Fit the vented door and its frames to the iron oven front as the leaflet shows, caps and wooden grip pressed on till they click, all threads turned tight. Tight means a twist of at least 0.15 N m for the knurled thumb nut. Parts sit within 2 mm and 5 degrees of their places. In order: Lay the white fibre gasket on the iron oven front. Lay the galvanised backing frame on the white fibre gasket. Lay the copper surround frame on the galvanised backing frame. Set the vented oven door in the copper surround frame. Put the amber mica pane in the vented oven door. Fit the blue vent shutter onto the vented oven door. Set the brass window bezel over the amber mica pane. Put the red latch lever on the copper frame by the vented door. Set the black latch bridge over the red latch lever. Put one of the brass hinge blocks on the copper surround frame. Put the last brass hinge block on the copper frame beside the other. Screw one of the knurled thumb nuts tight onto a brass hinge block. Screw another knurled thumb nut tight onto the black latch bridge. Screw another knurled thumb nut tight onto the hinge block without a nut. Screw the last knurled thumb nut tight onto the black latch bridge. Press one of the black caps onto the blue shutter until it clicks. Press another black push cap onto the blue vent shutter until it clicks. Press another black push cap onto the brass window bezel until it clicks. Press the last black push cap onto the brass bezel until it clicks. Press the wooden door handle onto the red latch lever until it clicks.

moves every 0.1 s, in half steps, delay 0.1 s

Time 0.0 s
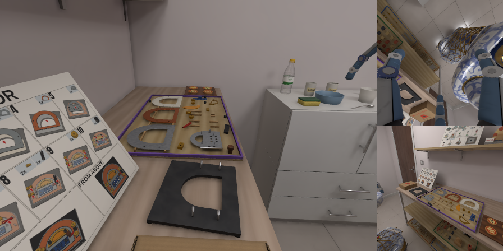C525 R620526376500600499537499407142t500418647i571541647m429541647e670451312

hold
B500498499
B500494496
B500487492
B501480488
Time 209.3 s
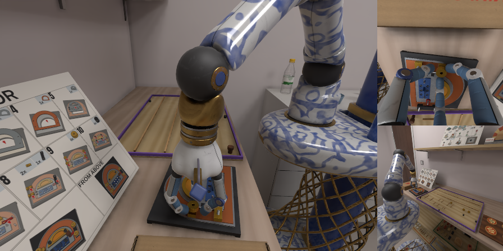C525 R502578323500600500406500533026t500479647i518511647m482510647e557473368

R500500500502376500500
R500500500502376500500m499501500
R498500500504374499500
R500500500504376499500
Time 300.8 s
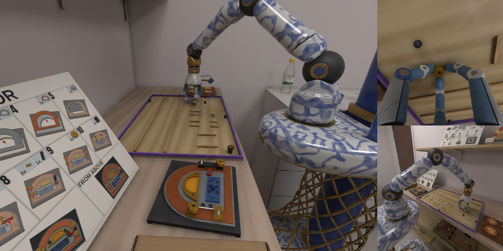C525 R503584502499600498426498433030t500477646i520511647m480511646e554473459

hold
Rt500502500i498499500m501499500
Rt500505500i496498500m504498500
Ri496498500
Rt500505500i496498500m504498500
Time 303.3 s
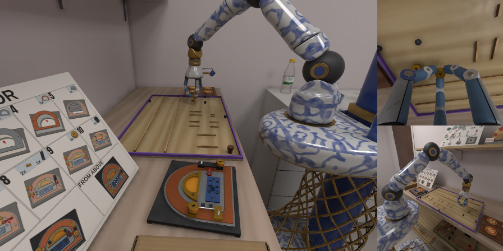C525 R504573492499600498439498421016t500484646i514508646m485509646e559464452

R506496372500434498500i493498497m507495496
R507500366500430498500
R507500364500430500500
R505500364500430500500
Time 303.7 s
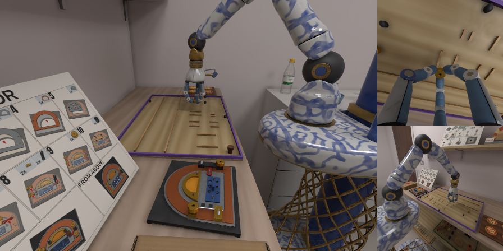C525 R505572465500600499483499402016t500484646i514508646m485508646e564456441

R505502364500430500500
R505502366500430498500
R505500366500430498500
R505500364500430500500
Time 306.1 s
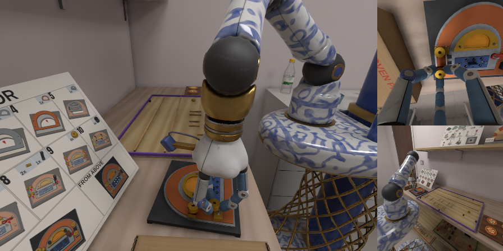C525 R512575321500600500569499572016t500484646i514508646m485508646e542475388

hold
hold
R508500501
R514500502498498500500
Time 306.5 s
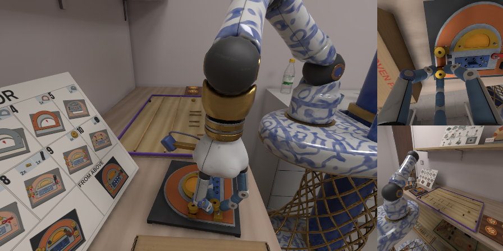C525 R513575321500600500569500572016t500485646i514508646m485509646e542475388

R512500502
hold
hold
hold
R502502500502500500500
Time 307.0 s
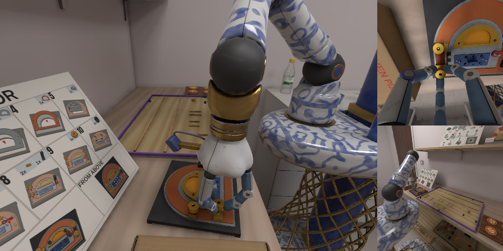C525 R514575321500600499569500573016t500485646i514508646m485509646e543474389

R502504498
R502506498
R500506498
R500506500
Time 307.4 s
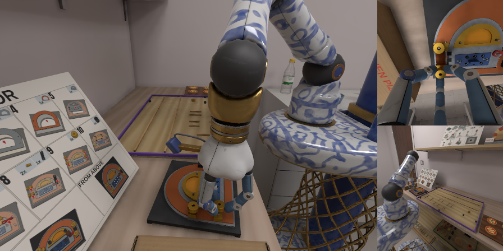C525 R515576321500600500569500573016t500485646i514508646m485509646e542474388

R500506500
R502508502
R502508500i493497497
R500506500
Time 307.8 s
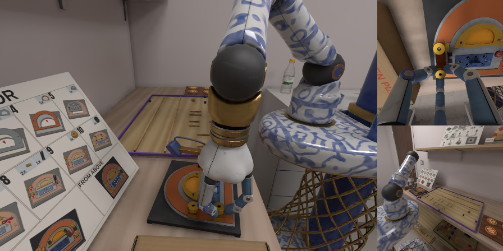C525 R515578321500600500569500573016t500485646i514508646m485509646e542475387

hold
hold
R500498500500524502500t500506497i491496496m508495496
R500498500498552502500t500509496i488494494m512493494
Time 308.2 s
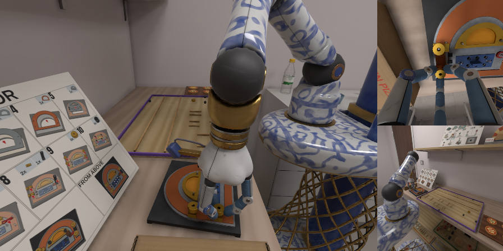C525 R515578321500600500570500572016t500485646i514508646m485508646e542475387

R502498500496586501500
R500498500496608501500t500509495i487495493
R502498500496620501500t500508496i488496494m510493495
R502498500496624501500t500509496i487496494m511492494
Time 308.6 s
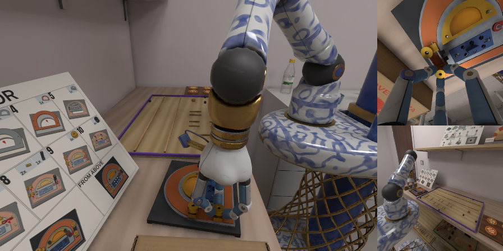C525 R514578321500600500599500516015t500485646i515507646m486509646e546472384

R502498500496626501500
R502498500496624501500
R502498500496624501500t500510495
R502498500496624501500
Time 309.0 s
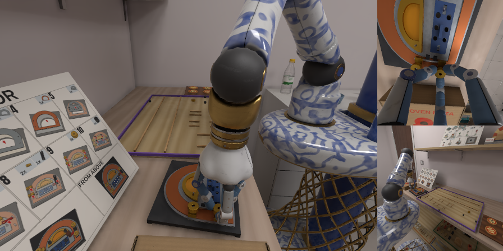C525 R515578321500600500574500433016t500484646i514507646m486508646e552469379

R502498498498626500500
R502498498498624500500
R500498500496624501500
R500498500496624501500
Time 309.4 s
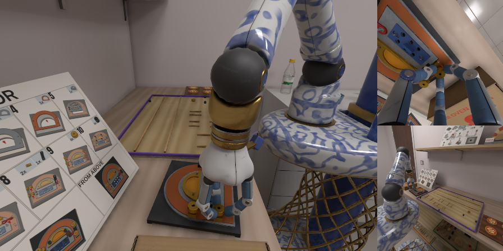C525 R515578321500600501494501400015t500484646i514507646m486508646e557468374

R500498500496624501500
R502498500498626500500e530498471
R502496500498624500500
R502498500498624500500
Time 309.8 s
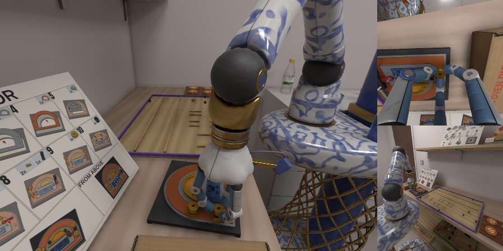C525 R515578321500600501419500442015t500485646i514508646m485508646e562468369

R502498500496624501500t500509496i488496494m512491493
R502498502498624500500
R502498502498624500500
R502498502498624500500
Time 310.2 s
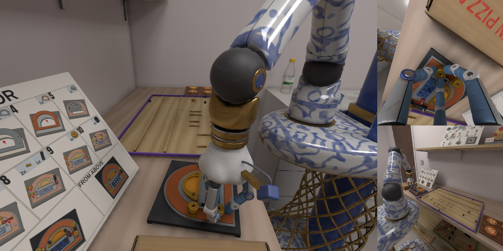C525 R515578321500600500401500515015t500486645i514508646m485509646e566468365

R503498504498624500500
R503498504498624500500
R505498503500624500500t500508496i486495493
R505498503500624500500
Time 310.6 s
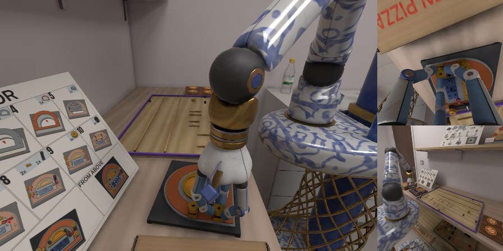C525 R514578320500600500460500592016t500485646i515508646m486509646e572470359

R505498503500624500500e530514469
R507500503498620500500t500507497i489497495m508494495
R507500503500600500500t500503499i496499499m503498499
R507498503500574498500t500500499i500501500m499501500
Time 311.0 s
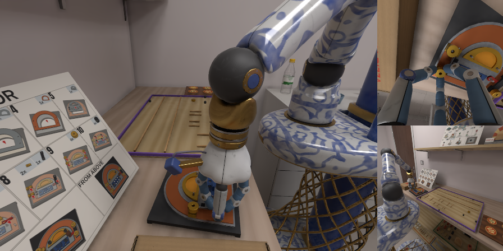C525 R514578321499600500543500590016t500484646i515507646m487508646e577473354

R504500501500540498500t500500499i501502500m498501500
R504500501t500499499m497501500
Ri501502499m497502500
Rt500499499
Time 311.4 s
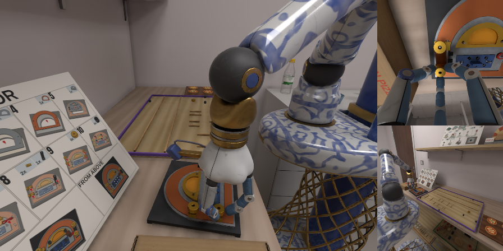C525 R515578320500600500564500576021t500481646i518508647m485509646e578473353

hold
hold
R500500502502476500500
R500500502502446500500
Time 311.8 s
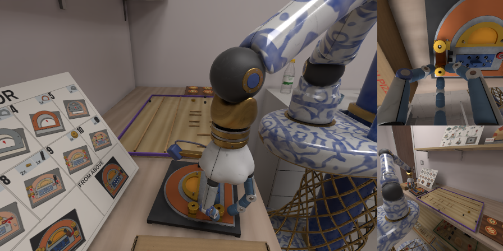C525 R515578321500600500563500577024t500480646i519509646m483510646e578473353

R500500500500412500500t500501500
R500498500500390500500
R498498500500378500500
R498498500502376500500t500499500i500501500m499500500
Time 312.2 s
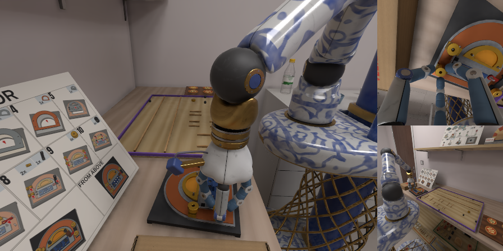C525 R515578321500600501503499600024t500481646i519509646m483511646e574470358

R500498500502376500500
R500500500502376500500
R500500500500376500500t500499501m499500501
R498498500502374500500
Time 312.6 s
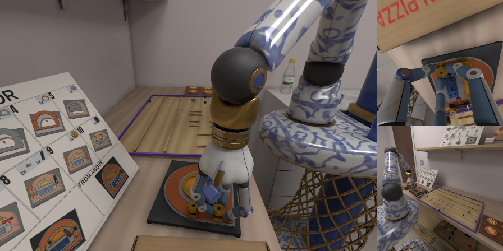C525 R515578321500600501424499565025t500480646i519510646m483511646e568468363

R500498500502374500500
R500498500502376500500
R498500500502376500500
R498500500504376499500
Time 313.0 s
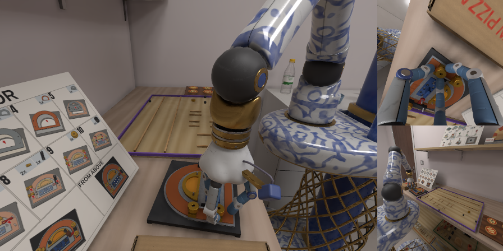C525 R515578321499600500402499482026t500479647i519510646m482511647e563467368

R500500500504376497500e478502519
R500498500504376497500
R500498500502376500500
R498500500502376500500
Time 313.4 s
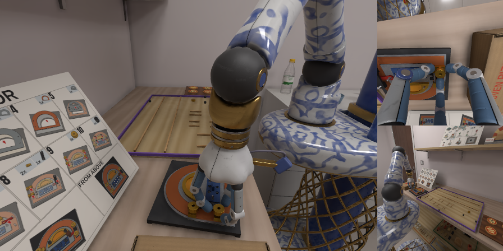C525 R515578321500600501453501412026t500479647i519510646m482511647e559468372

R500500500502374500500
R500500500504374499500
R500500500504376499500
R500500500504376499500
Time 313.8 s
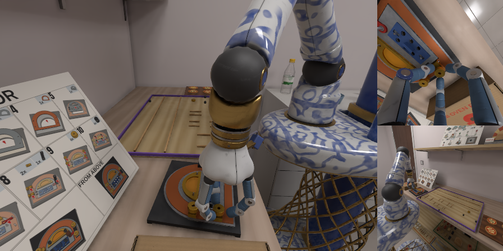C525 R515578321500600501540501408026t500479647i519510646m482511647e553469377

R498500500504378499500
R500500500504376499500
R500500502504376499500
R500500502504376499500
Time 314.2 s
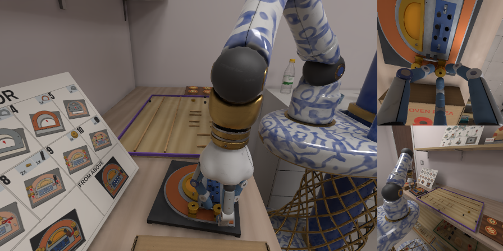C525 R515578321500600501596501472026t500479647i519510646m482511647e548471382

R498500500504376499500
R500502500504378497500t500503500i498499500m503498500
R500500500502400498500t500508500i493497500m505497500
R500500500502428500500t500505500i491495500
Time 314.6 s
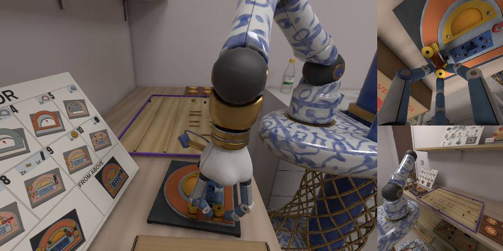C525 R515578321500600501583499556024t500480647i518510646m483510647e543475387

R500500500500460500500t500505500i496498500m505497500
R500500500500486500500t500502499i498498499m504498498
Rt500507497i493495495m509496495
Rt500511494i488492492m514493492
